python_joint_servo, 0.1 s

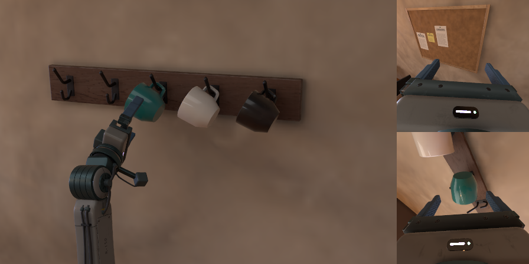R joints 65 27 106 20 -55 -56, 686 -389 1610, 91 -1 42, 38 42 -82, 110. L joints 68 107 129 -106 83 45, 325 517 1611, 91 41 -7, 41 -91 -5, 110. Torso joints 815. Camera -342 -954 1917, 89 35 -28, 36 -93 -1
right.servo_j([1.129, 0.468, 1.853, 0.354, -0.958, -0.977])
right.gripper.move(0.110)
left.servo_j([1.189, 1.865, 2.249, -1.858, 1.444, 0.782])
left.gripper.move(0.110)
torso.move(0.815)

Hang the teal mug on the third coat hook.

right.servo_j([1.030, 0.585, 2.032, 0.371, -1.014, -0.841])
left.servo_j([1.189, 1.864, 2.250, -1.859, 1.445, 0.782])
